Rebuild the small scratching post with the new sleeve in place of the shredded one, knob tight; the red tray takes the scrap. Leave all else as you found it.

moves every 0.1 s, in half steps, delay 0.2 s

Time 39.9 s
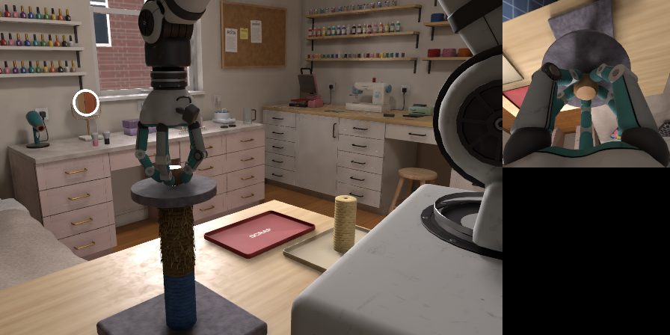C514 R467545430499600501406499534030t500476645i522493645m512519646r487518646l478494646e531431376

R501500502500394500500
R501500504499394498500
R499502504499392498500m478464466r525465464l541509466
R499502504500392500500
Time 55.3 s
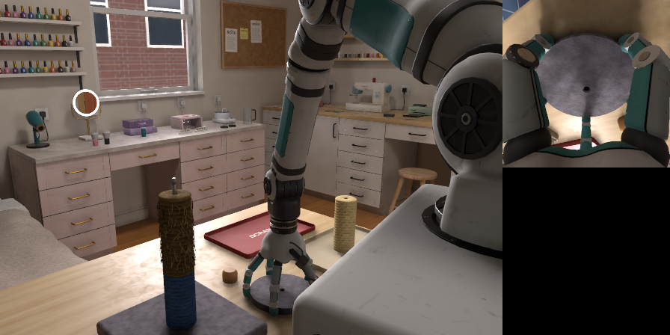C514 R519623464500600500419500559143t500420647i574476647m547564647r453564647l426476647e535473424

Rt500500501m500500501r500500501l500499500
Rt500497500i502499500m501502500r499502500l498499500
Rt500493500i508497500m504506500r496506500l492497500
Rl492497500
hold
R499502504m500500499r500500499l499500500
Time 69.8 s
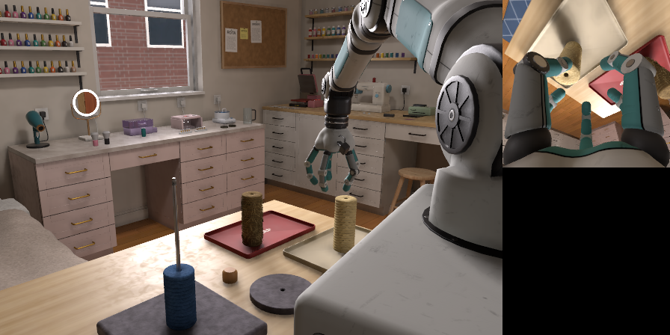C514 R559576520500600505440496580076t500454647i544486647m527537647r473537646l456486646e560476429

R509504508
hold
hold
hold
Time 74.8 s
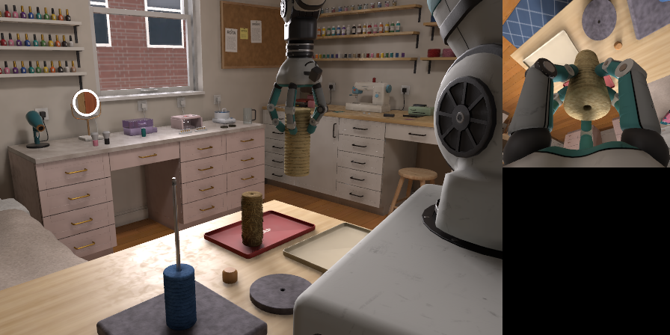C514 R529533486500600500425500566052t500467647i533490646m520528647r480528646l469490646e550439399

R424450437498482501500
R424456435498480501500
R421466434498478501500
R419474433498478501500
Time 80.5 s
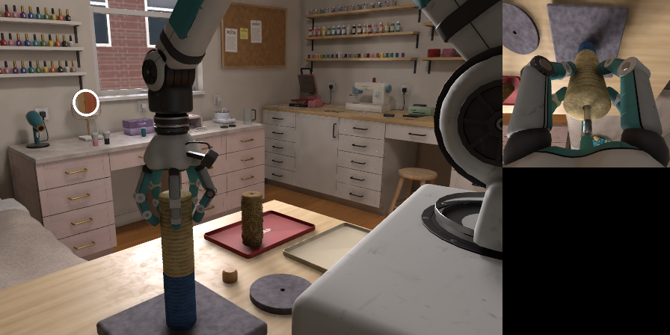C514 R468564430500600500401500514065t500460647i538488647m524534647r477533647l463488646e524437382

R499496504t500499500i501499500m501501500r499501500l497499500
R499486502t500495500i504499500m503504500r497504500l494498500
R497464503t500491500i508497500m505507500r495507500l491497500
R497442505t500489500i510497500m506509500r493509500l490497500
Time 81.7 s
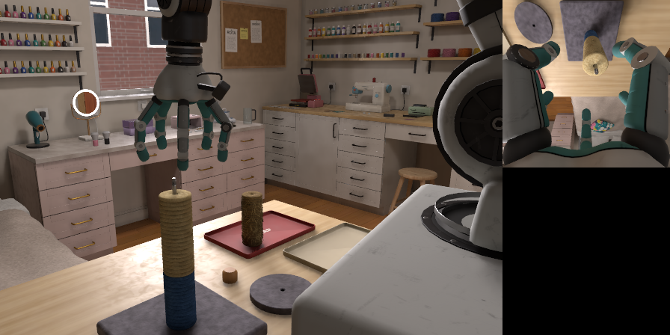C514 R473535433493599508402491519125t500429647i567479647m541557647r459557647l433478647e538427371

R570516550525520520500i511496500m507509500r493509500l489496500
R572534551524520516500t500490500i510497500m506508500r494508500l490497500
R570556552521520513500
R565574549517520507500i502499500r499502500l497499500
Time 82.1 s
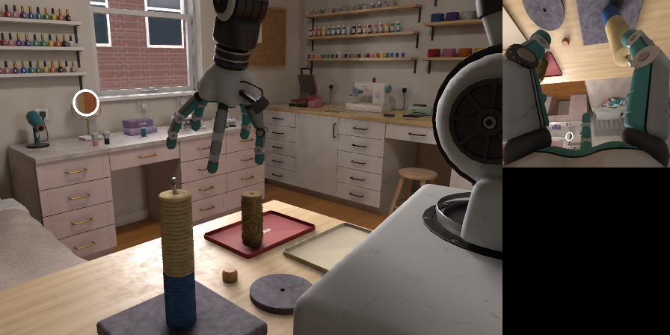C514 R488535443480594528408472529154t500416647i582473647m550569647r449569647l419474647e549423363

R557588543511516503500m500501500
R549596537506514500500
R542600533497512497500
R537602531489506493500
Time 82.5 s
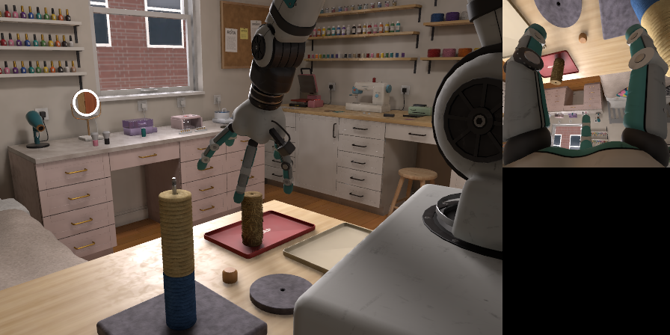C514 R501551452480589541414464537158t500410647i585472647m553573647r447573647l414472647e549424369

R535604531484504490500
R535604531483506493500
R535602531483506493500
R534600529483506493500
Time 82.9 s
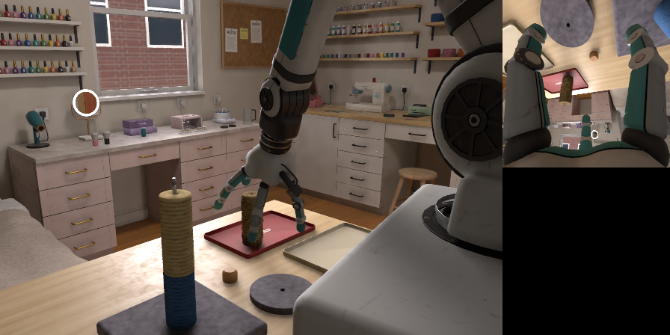C514 R508573457487593535416471546158t500410647i585472647m553573647r447573647l414472647e542432386

R528598525479506492500
R526594523470506492500
R526586523468506491500
R523576522472506490500
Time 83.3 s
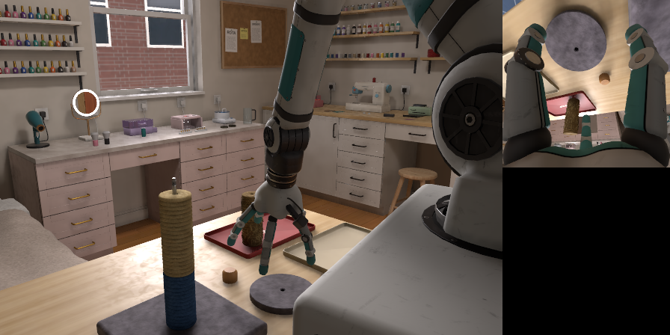C514 R514594461493598521417483553158t500410647i585472647m553573647r447573647l414472647e538445404

R515560516479504492500
R508540512486502494500
R502522508493502498500
hold
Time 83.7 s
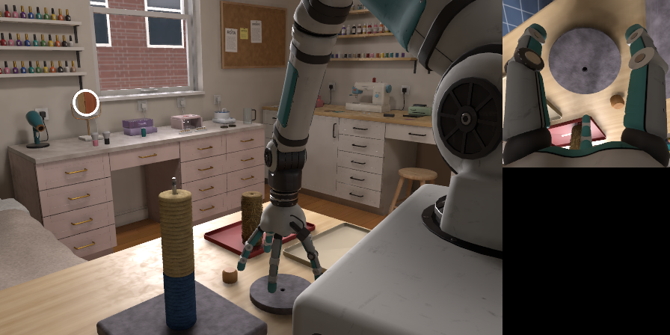C514 R519608464499600502418498558158t500410647i585472647m553573647r447573647l414472647e537460417

hold
R499506504
R499512504
R500520506
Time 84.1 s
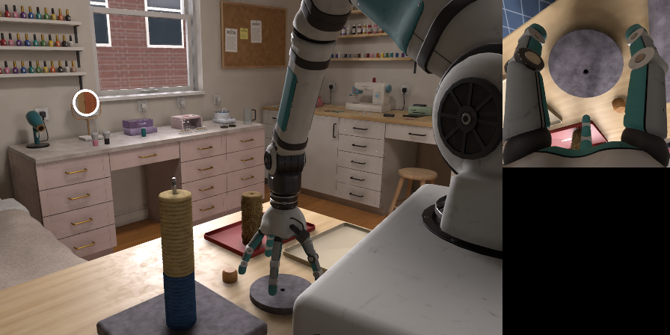C514 R519610464500600500419500558158t500410647i585472647m553573647r447573647l414472647e537463419

R500534506
R501548504
R499550504
R499544504t500502500i499501500m499498500r501499500l502501500
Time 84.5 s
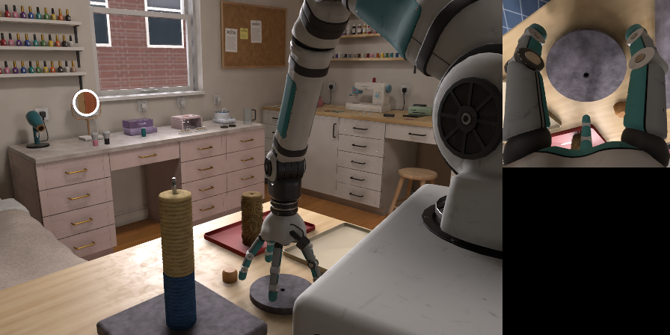C514 R519614464500600500419500558158t500410647i585472647m553573647r447573647l414472647e537466420

R499534504t500505500i496502500m497496500r503496500l505502500
R499526504
Rt500504499i497501499m498497499r502497499l504501499
Rt500503499i497501499m498497499r502497499l504501499
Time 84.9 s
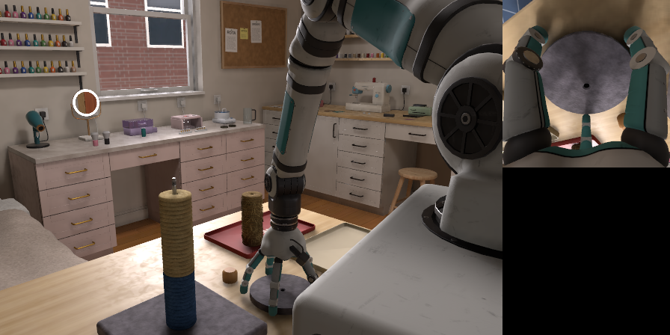C514 R519622464500600500419500558157t500413647i582474647m550570647r450570647l418474647e535472423

Rt500503500i496501500m498497500l505501500
Rt500503500i495501500m497496500r503496500l505502500
Rt500504500i495501500m497496500r503496500l506502500
Rt500499500i496501500m499499500r503496500l505502500
Rt500503501i495502501m497495501r503496501l506502501
Rt500510503i485505503m490487503r509487503l515505503
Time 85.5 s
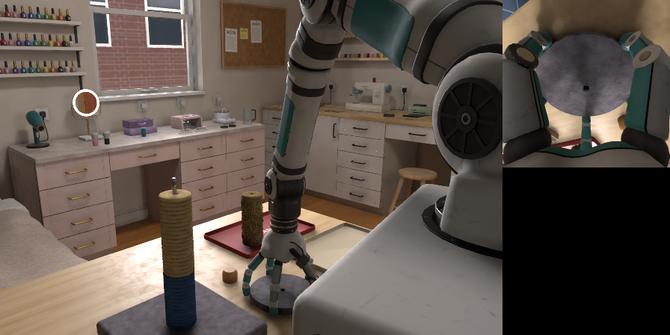C514 R519623464500600500419499558145t500418646i576475646m547565646r453565646l425476646e535473424

Rt500518503i475508503m484478503r515479503l525508503
R499496504t500519503i473509502m483476502r517477502l528509502
R499486504m483477502
R499470504
R499460504
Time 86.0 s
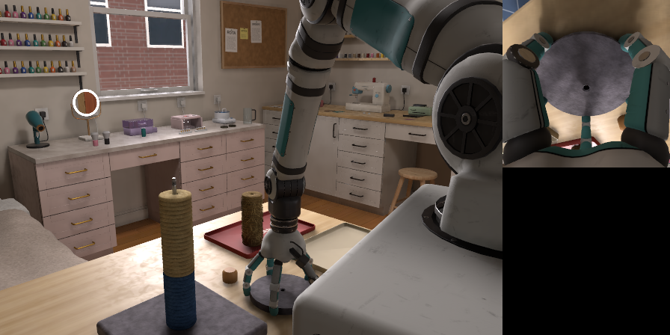C514 R519623464500600500419500558142t500419647i575476647m547564647r454563647l427476647e535473423

R500464506i473508502
R499478504498500499500
R499490504
hold
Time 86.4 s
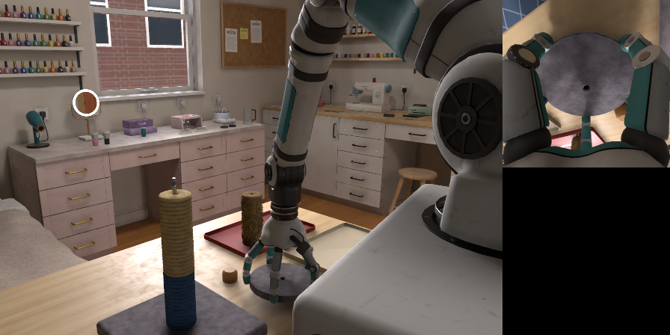C514 R519615464500600501419499558142t500420647i575476647m547564647r454563647l427476647e536467421

hold
hold
R497494503500498500500
R492480500500494500500
R484456496500488500500
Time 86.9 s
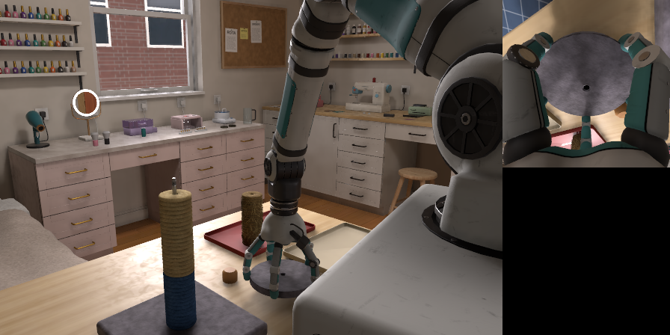C514 R519613464500600500419500558142t500420647i575476647m547564647r454563647l427476647e536466420

R478436490500482500500
R473416487500478500500
R470404484499476498500
R468398483498474499500
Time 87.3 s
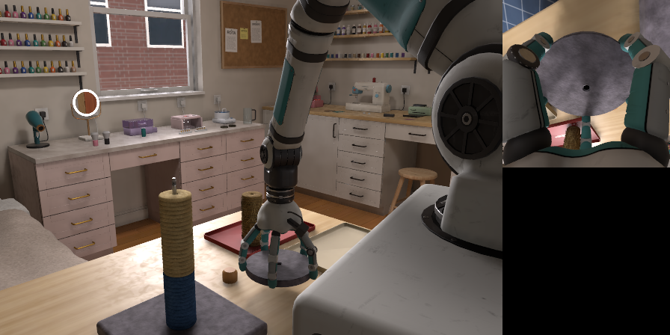C514 R516604462500600500414500551142t500420647i575476647m547564647r454563647l427476647e536458415

R466398483498474501500
R466398483498474501500
R468398483500472500500
R468398483500472500500
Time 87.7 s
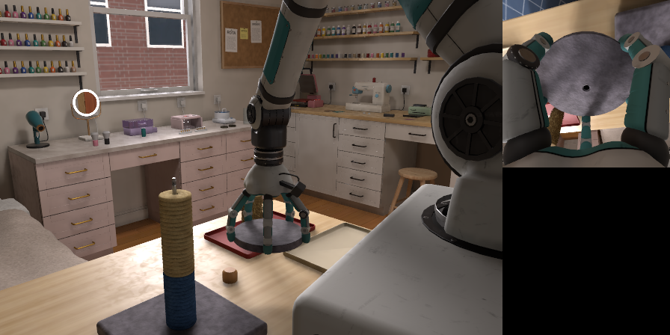C514 R510582458500600500406500534142t500420647i575476647m547564647r454563647l427476647e537445403

R466398483498472499500
R459402481498470499500m482478502r518479502l527508501
R453408477498468501500
R444420469498466501500
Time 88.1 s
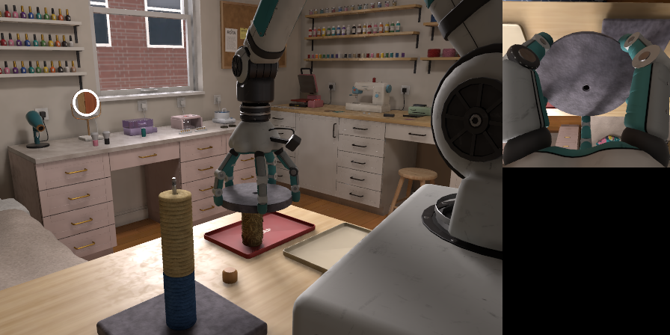C514 R503559453500600501401500514142t500420647i575476647m547564647r454563647l427476647e539434389

R437434465498464501500
R430452461500462500500
R426466458500462500500
R425482454498462499500
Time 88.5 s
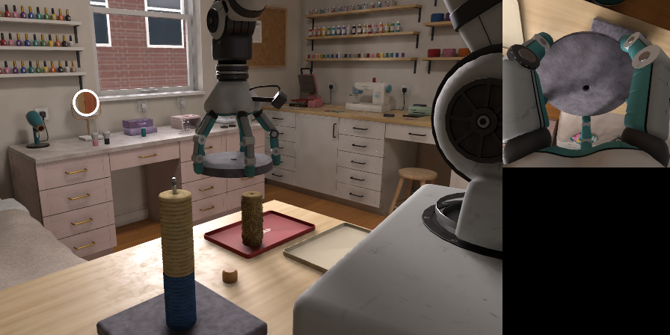C514 R493543447500600500400500492142t500420647i575476647m546564647r454563647l427476647e540429379

R424494456498462501500
R430506461498468501500
R442514468500474500500
R465526481500484500500
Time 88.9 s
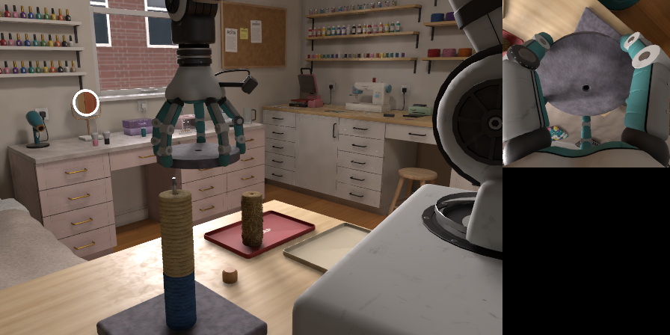C514 R476536435501600500408501461142t500420647i575476647m546564647r454563647l427476647e536429374

R484532495499492502500
R492530502
R497524503
R497520503
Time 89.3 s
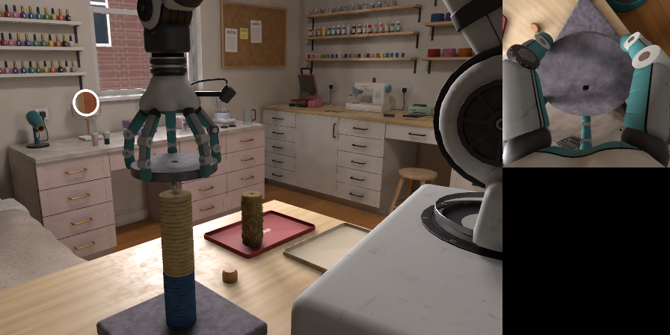C514 R468541430500600500414500449142t500420647i575476647m546564647r454563647l427476647e532430375

R497518505t500517502i472507502m481477502
R499512504
hold
hold
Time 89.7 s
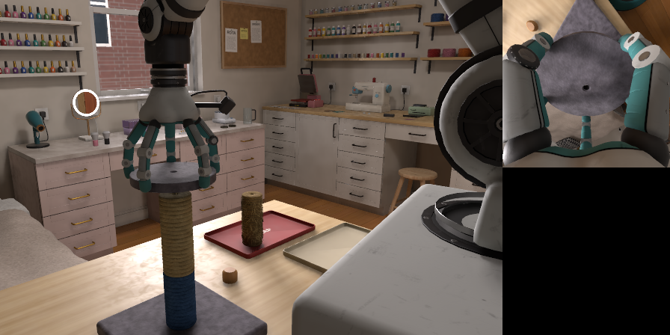C514 R467544430500600500414500449142t500420647i575476647m546564647r454563647l427476647e531431376

hold
R497508505
R497516505
R497522505
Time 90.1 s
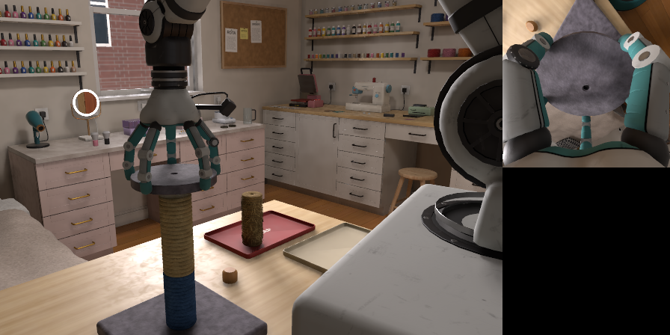C514 R467545430500600500414500449142t500419647i574476647m546564647r454563647l427476647e531431376

R499526502
R499524504
R497520505t500513502i479506502m486483502r513484502l520506502
Rt500504501i493502501m495494501r504495501l507502501
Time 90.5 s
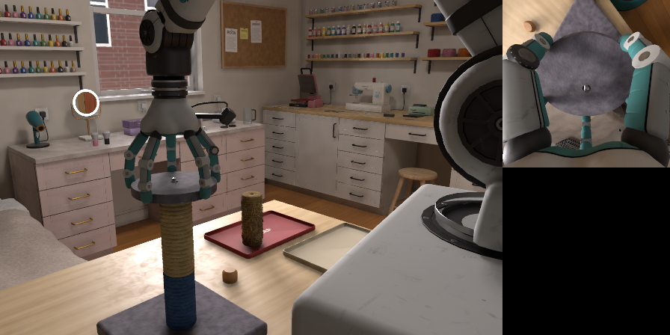C514 R467550430500600500414500449142t500420647i574476647m546564647r454563647l427476647e530432377

R499506504499502498500t500499500i501500500m500501500r500501500l499500500
Rr500501500
Rm500500501
R499506502500500500500t500499500i500500501m500500501r500500501l500499500
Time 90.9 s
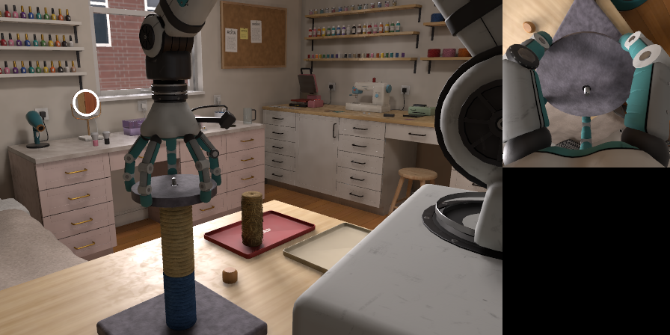C514 R467551430500600500414500450145t500418647i576475647m548565646r453564647l425476647e529433378

Rt500497500i502499500m501502500r498502500l497499500
Rt500494500i506498500m503505500r496505500l492497500
Rr496505500l491497500
Rt500498500l495499500
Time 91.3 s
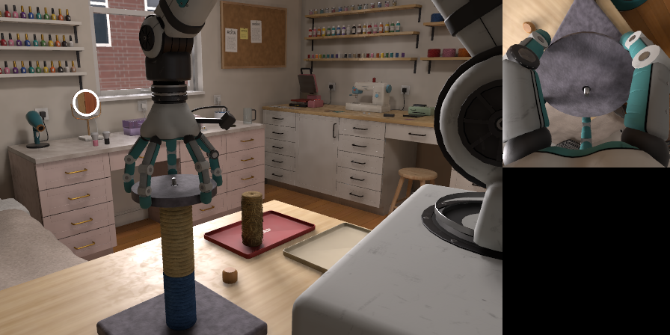C514 R467551430500600500414500450150t500415647i578475647m549567647r452566647l423475646e529433378

R497500505l499500500
R497492505
R499478504500498500500t500503500i498501500m499499500r501499500l502501500
R500456506t500507500i495502500m497496500r503496500l505501500
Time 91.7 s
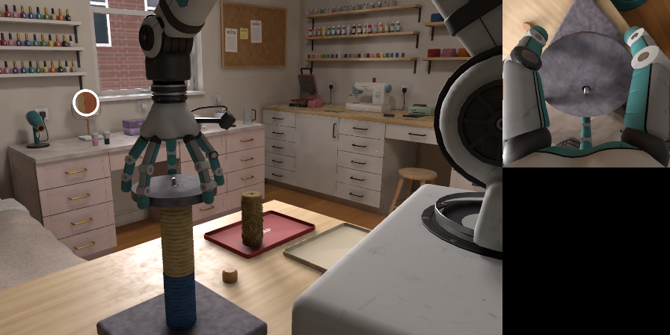C514 R467551430500600500414500450158t500412647i583473647m551571647r449571647l416473646e529433378

R501438510501498502500t500509500i492503500m495493500r505494500l508502500
R508440527506500506500t500510500i491503500m494492500r506492500l509503500
R516454547512504511500t500508500i490503500m494492500r506492500l510503500
R528470573517508516500t500506500i490503500m494491500r506491500l510503500
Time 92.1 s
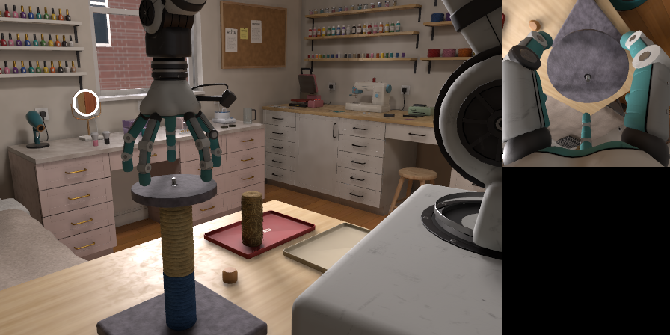C514 R468542430499600501414500449148t500419647i578475647m548567647r452567647l422474647e532430375

R536484589523510520500t500505500i489503500m494491500r506491500l510504500
R539498601527512521500t500505500i489503500m494491500r506491500l511504500
R540514603529512518500t500506500i489503500m493491500r506491500l511504500
R537536600527510515500t500507500i489504500m493491500r506491500l511503500
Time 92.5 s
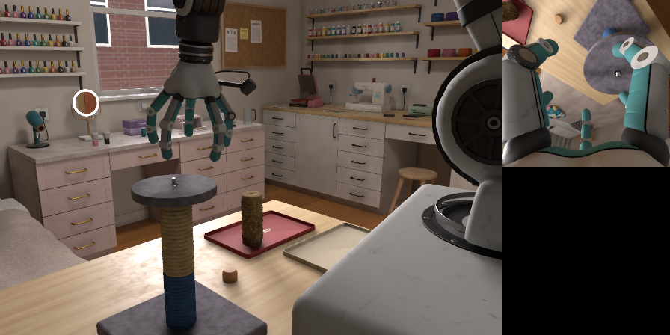C514 R473534444488598514412496452124t500428647i565479647m541556647r459556647l434478647e539427373

R534558590524506511500t500508500i489504500m493491500r507491500l511503500
R528578577521504506500t500509500i489504500m493491500r507491500l511503500
R524594564513502502500t500509500i489504500m493491500r507491500l511504500
R516606547508500498500t500508500i489504500m493490500r507491500l511504500
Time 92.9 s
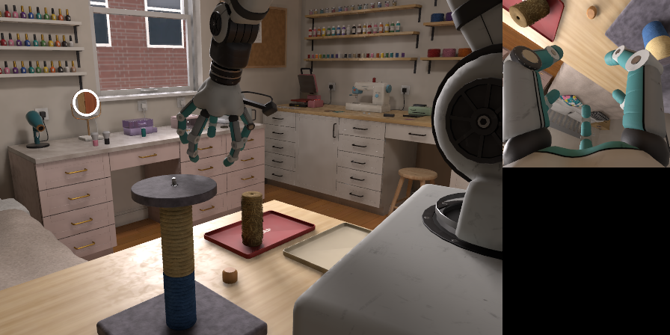C514 R482541467478591535410494458098t500438647i551484647m532544647r468544647l448483647e541429378

R514612538503500495500t500509500i489504500m493490500r507490500l511504500
R509614529498498492500t500510500i495501500m497495500r504494500l510503500
R508614527491496492500t500511500i495501500m497495500r504495500l505502500
R508614525482496489500t500511500m498497500r503496500l504501500
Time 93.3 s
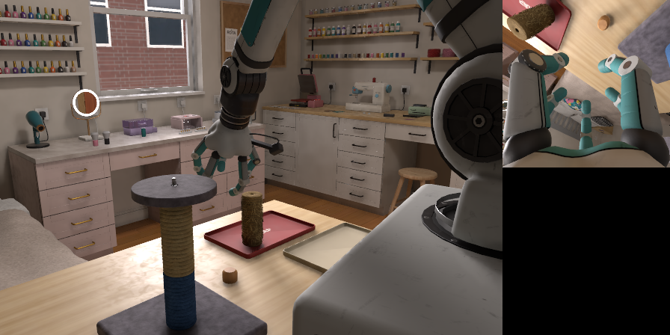C514 R485560475479590539409498458076t500447647i539488647m524534647r475535647l460487647e536437392

R508612525474496485500t500506500i497501500
R505606524469496482500t500506500
R505600524467496481500t500504498i495502498m497496498r503496498l504502498
R505590522470498484500t500508497i490503496m493491496r506492496l510503496
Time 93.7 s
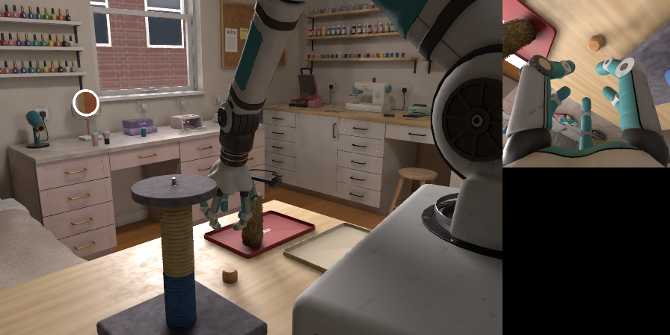C514 R487587479487596524411500455058t500460647i534489647m521529647r479529647l466489647e529452407

R501576518475498487500t500502500i501500500m500501500r499501500l499500500
R500554515483498491500m502503501
R499536511489498493500i505498502
R500518506
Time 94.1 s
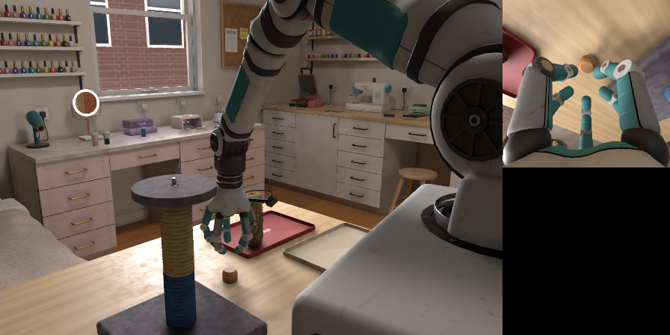C514 R488604482498600503412500453049t500466646i530490645m518526645r482525645l470490645e524472419

hold
R498504507
hold
R498506507498500501500
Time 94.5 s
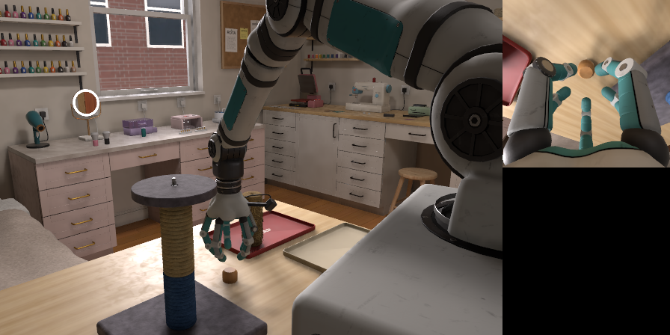C514 R489607482500600501412501452054t500465647i533489646m520529646r479529647l466489646e523478421

R497512505
R497524505
R497542505
R498558507t500502500i499501500m500499500r501498500l501500500
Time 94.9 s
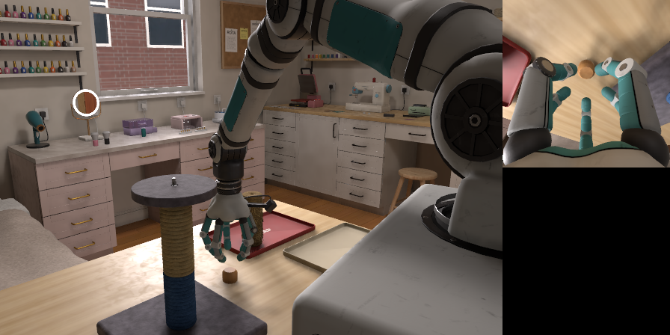C514 R489608482500600500412500452055t500465647i533489646m520529646r479529647l466489646e523479421

R498560507t500505500i496502500m498497500r503496500l504501500
R498554507t500505500r503496500
R499542504t500505500i496501500m498497500r503496500l504501500
R499530504t500505500i496501500m498497500r503496500l504501500
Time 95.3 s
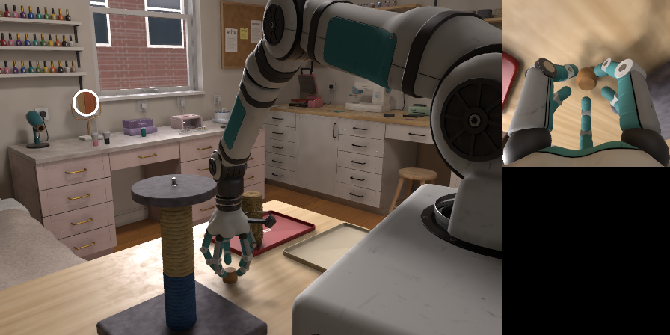C514 R489618482500600500412500452049t500468647i531490646m520527646r481527647l468490646e522486423

R498516507t500505500i496501500m498497500r503496500l504501500
Rt500505500i496501500m498497500r503496500l504501500
Rt500505500i496501500m498497500r503496500l504502500
Rt500505500i496501500m498497500r503495500l504502500
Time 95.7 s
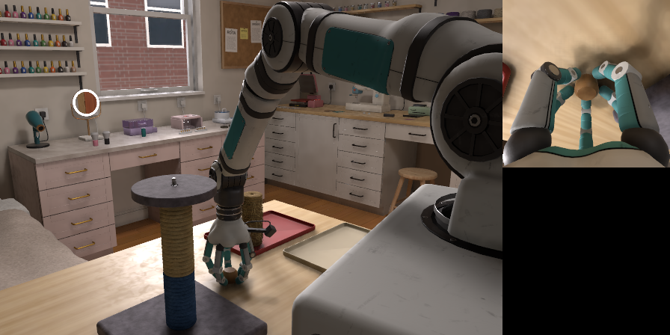C514 R489623482500600500412500452039t500474647i527491646m517524646r484522647l473491646e522490424

Rt500500499i498501500m498497500r500499499l504502500
Ri500500499m499499500l505501500
Rm500501500l502500500
Rt500515494i482506491m490486492r513483490l516505491
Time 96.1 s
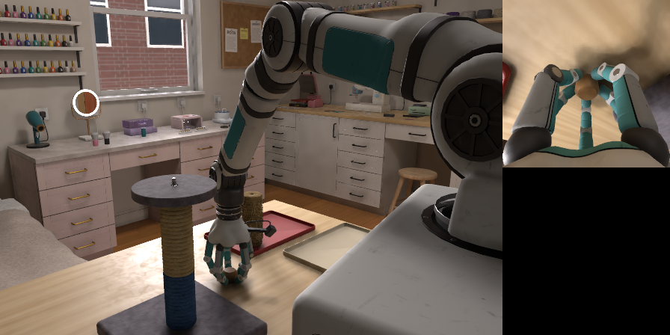C514 R489623482500600500412500452035t500476647i525492647m516522647r484521648l477493647e522490424

Rt500527485i466511478m480472478r522470477l531510477
Rt500530482i461512472m477468472r525467471l536512471
R499500504i462512472m477468472
R499492504t500529481i461512471m476468471r525468470
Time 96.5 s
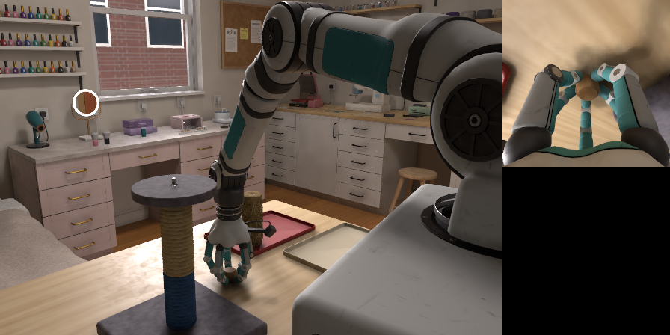C514 R489623482500600500412500452031t500478646i524493646m515520646r486518646l480493645e522490424

R497478505t500529480i460512470m476468470r525467469l535511472
R497466505t500530480i460511469m475467470
R497462505t500530479i459511468m475467468r526466467l536512470
R499472504t500531479i459511467m475466468l537512470
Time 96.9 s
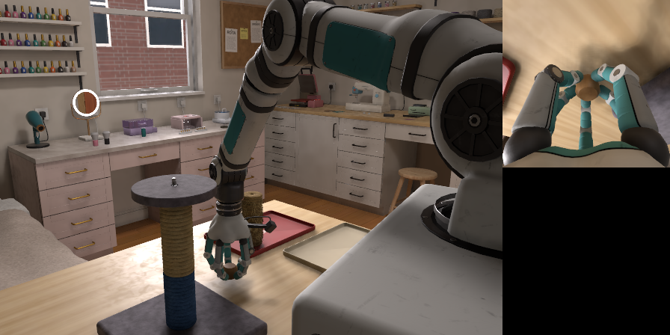C514 R489619482500600500412500452030t500479646i524494646m515520646r486518646l480494645e522488424

R499486504t500531478i458512466m475466467r527466466l537512469
Rr527465465
R498502507
hold
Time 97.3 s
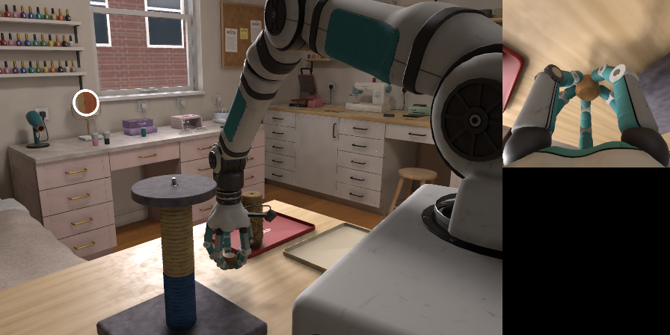C514 R489613482500600500412500452030t500479646i523494646m515520646r486518646l480494645e523483422

hold
R497494503500496500500
R496480499500492500500
R494456494500484500500
R492436486500476500500i458511465m474465466r528466465
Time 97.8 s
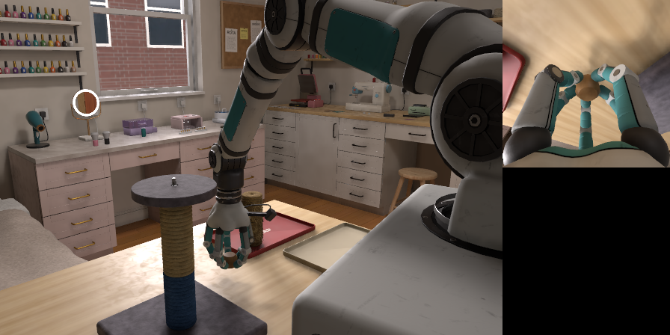C514 R489613482500600500412500452030t500479646i523494646m515520646r486518646l480494645e523482422

R488414481500468500500
R487402477498464499500
R487396477498462499500
R487398479499462498500
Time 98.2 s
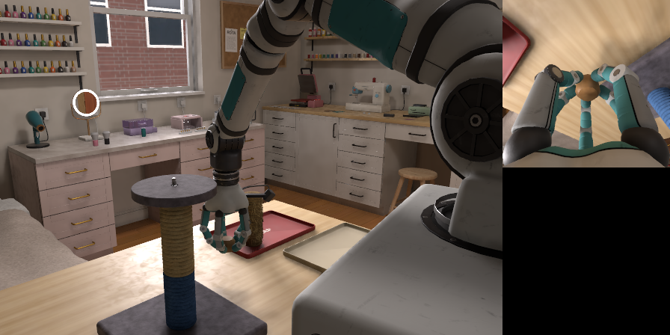C514 R487598478500600501422500438030t500479646i523493646m515520646r486518646l480494645e524470417

R487398477500462500500
R487396477498462501500
R487396477498462499500t500532477i457511465r528466465l537512470
R487398477498462499500
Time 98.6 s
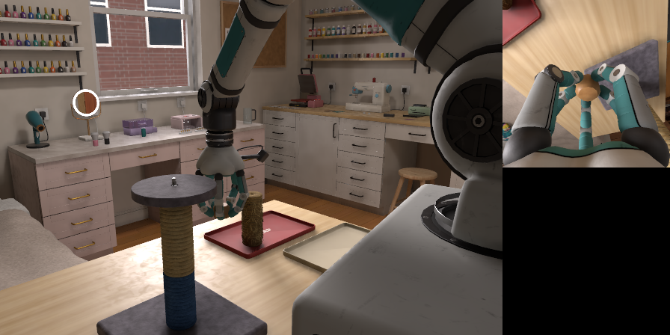C514 R485575472500600501442501418030t500479646i523493646m515520646r486518646l480494645e526454407

R486402475498462499500
R486410473498460499500
R484424467500460500500
R481438464500462500500
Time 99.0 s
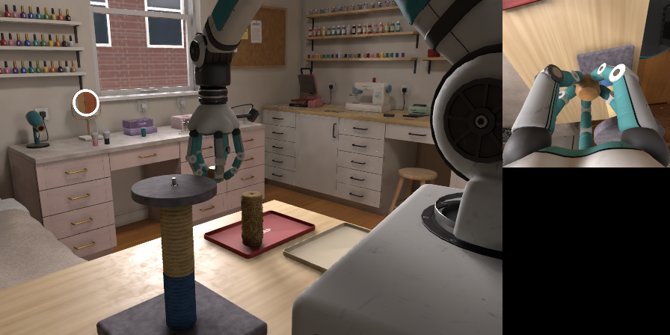C514 R482553466500600500468500405030t500479646i523493646m515520646r486519646l480494645e530443397

R479452458498462499500m473466466l536511471
R478464455498462499500
R477476451498462501500
R476484449500462500500
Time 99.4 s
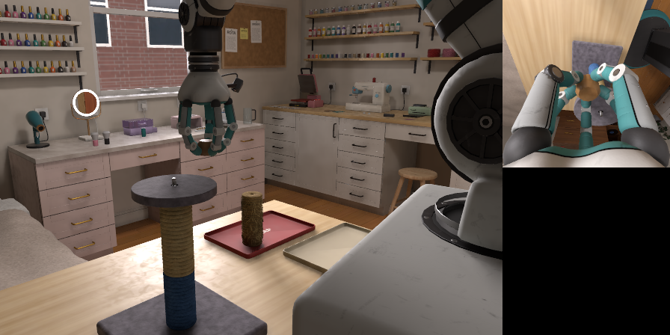C514 R479538457500600501497501400030t500479646i523493646m515520646r486519646l480494645e533436388

R473494446500462500500
R472502444498462499500
R472512442498462499500
R474520441498462501500
